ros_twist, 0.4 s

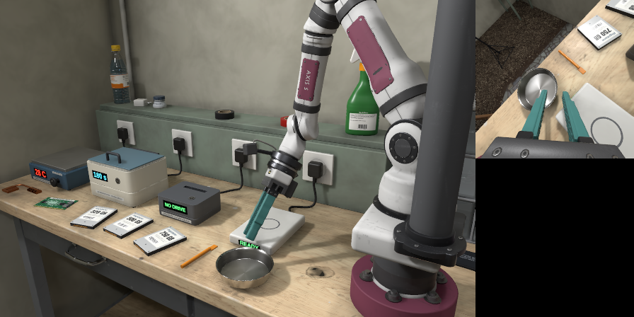R 293 26 63, 21 53 -82, 61 -73 -31, 30. Camera -91 629 470, 53 -78 -33, -83 -56 -3

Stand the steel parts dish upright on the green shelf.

twist: {linear: {x: 0.006, y: 0.007, z: -0.009}, angular: {x: 0.00, y: 0.02, z: 0.00}}
gripper: {position: 0.027}
